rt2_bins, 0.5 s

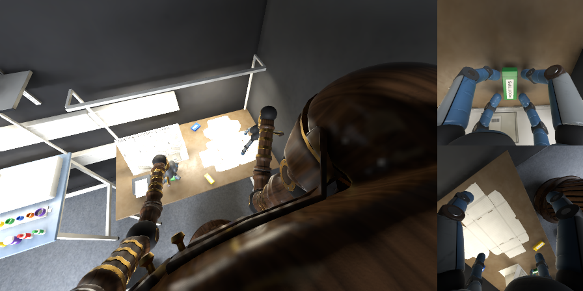R 408 -541 258, 0 0 -100, 0 100 0, 195, tips 0 -110 179, 109 0 179, 0 109 179, -109 0 179. L 641 6 22, 11 -4 -99, -45 89 -9, 69, tips 0 45 178, 42 0 178, 1 -43 178, -42 1 178. Base. Head -34 58. Camera 93 -41 1122, 44 -29 -85, -55 -83 0

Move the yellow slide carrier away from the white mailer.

0 128 128 128 128 128 128 0 128 128 128 128 128 128 128 128 128 128 128 128 102 96 167 129 127 146 160 128 127 128 130 128 128 127 126 128 126 128 128 128 128 128 128 128
